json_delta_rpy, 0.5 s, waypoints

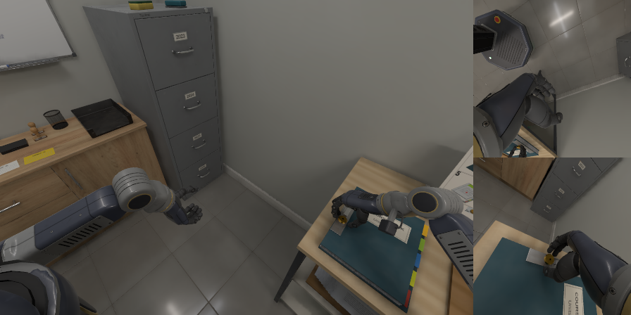R 496 -260 49, 0 -1 -100, 70 72 0, 31, tips 15 24 125, 24 71 126, 6 70 126, -10 42 57, -22 41 51. L 446 217 102, 83 -34 -43, 43 -9 90, 47, tips 15 -16 124, 21 -78 125, 4 -78 125, -13 -78 122, -28 -80 109. Base. Camera 115 15 596, 73 14 -66, 19 -98 0

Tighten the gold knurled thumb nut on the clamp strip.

{"right": {"position": {"x": -0.1, "y": 0.6, "z": 0.4}, "grip": 0.46, "thumb": {"thumb_x": -0.1, "thumb_y": -7.0, "thumb_z": -0.1}, "index": {"index_x": 0.0, "index_y": 6.9, "index_z": 0.0}, "middle": {"middle_x": 0.0, "middle_y": 6.3, "middle_z": 0.0}, "ring": {"ring_x": 0.1, "ring_y": -1.8, "ring_z": 8.1}, "little": {"little_x": 0.6, "little_y": -0.8, "little_z": 6.8}}, "left": {"position": {"x": 0.0, "y": 0.2, "z": 0.0}, "rotation": {"roll": -0.1, "pitch": 0.0, "yaw": 0.0}, "thumb": {"thumb_x": 0.2, "thumb_y": -0.4, "thumb_z": 0.0}, "index": {"index_x": 0.0, "index_y": -0.2, "index_z": 0.0}, "middle": {"middle_x": 0.1, "middle_y": 0.5, "middle_z": 0.2}, "ring": {"ring_x": 0.0, "ring_y": 0.2, "ring_z": 0.0}, "little": {"little_x": 0.0, "little_y": -0.4, "little_z": 0.0}}, "base": {"forward": 0.1, "left": 0.1, "turn_left": 0.0}}
